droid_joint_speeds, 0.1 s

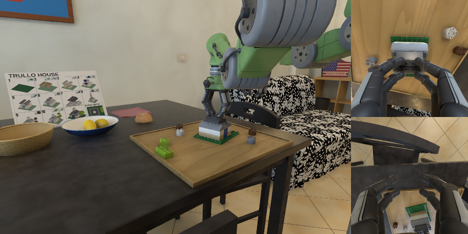R joints 19 -15 76 50 123 143 -75, 477 -338 152, 0 0 -100, -100 2 0, 45, tips 18 -31 147, 18 30 147, -18 30 147, -18 -30 146. L joints -34 -12 59 63 124 142 -7, 426 -32 110, 0 0 -100, 97 26 0, 20, tips 18 18 147, 18 -18 147, -18 -18 147, -18 18 146. Torso joints 696. Base. Camera -137 540 303, 80 -54 -26, -56 -83 -1

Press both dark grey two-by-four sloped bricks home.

[0.00, 0.03, -0.02, -0.02, 0.00, -0.01, 0.01, 0.64, 0.000, 0.000, 0.000, 0.000, 0.000, 0.000, 0.000, 0.000, 0.000, 0.000, 0.000, 0.000, 0.01, 0.08, -0.24, 0.05, 0.16, -0.21, 0.15, 0.84, 0.000, 0.000, 0.000, 0.000, 0.000, 0.000, 0.000, 0.000, 0.000, 0.000, 0.000, 0.000, -0.001, 0.000, 0.000, 0.00]
